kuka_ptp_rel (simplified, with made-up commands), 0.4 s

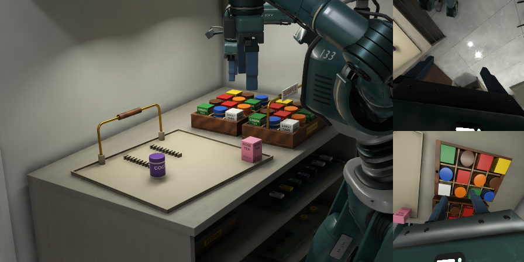R joints 73 110 -74 95 -89 87 1, 255 -639 189, 1 -9 -100, -26 -96 8, 52. L joints 148 57 -107 106 -51 111 -128, 334 269 437, 0 0 -100, 0 100 0, 110. Torso joints 434. Base. Camera 505 1489 776, -5 -94 -35, -100 7 -3

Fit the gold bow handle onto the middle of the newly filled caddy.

R: PTP_REL {A1 -1.79, A2 -12.90, A3 5.85, A4 0.38, A5 -5.62, A6 3.01, A7 -2.24}
